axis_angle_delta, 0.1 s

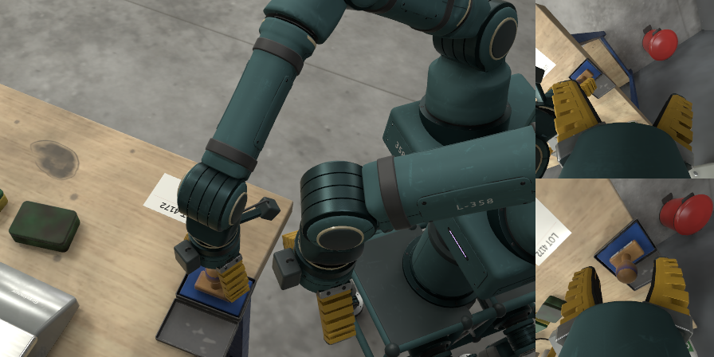R 601 41 84, 0 0 -100, -31 95 0, 67. L 512 174 220, 0 0 -100, 0 100 0, 87. Camera 705 431 912, -23 -51 -83, -93 36 4

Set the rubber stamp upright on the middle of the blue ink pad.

right position: -0.3 -1.0 4.0; rotation: -0.39 -0.52 0.76 0.1; gripper: 6.6
left position: 0.0 0.0 0.0; gripper: 8.7
